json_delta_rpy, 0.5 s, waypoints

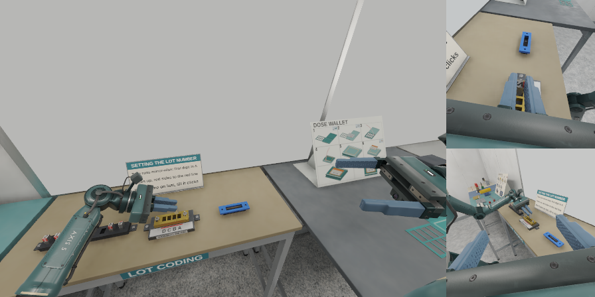R 301 -329 307, 43 89 -15, 90 -43 3, 110. L 522 63 86, 6 -89 -44, -99 -2 -10, 13. Base. Camera 118 -20 522, 85 -19 -49, -22 -98 0

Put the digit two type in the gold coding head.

{"right": {"position": {"x": -0.1, "y": 0.2, "z": 0.2}}, "left": {"position": {"x": -0.2, "y": -1.0, "z": -3.5}, "grip": 0.00}}
